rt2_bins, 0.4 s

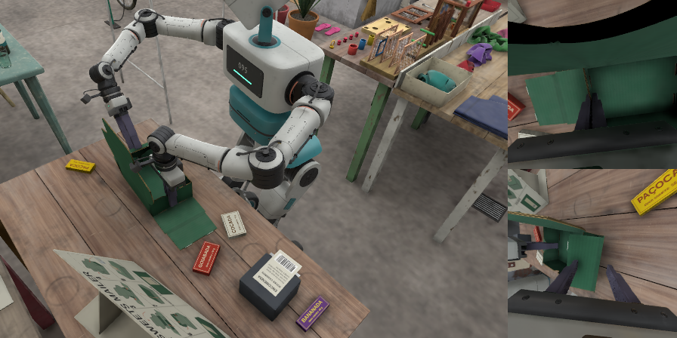R 496 -140 876, -4 61 -79, 4 -79 -61, 70. L 486 116 827, 0 0 -100, 6 -100 0, 2. Base. Camera 735 824 1722, -44 -55 -71, -81 58 6

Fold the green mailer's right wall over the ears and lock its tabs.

0 125 164 135 105 127 128 164 128 128 128 128 128 128 255 128 128 128
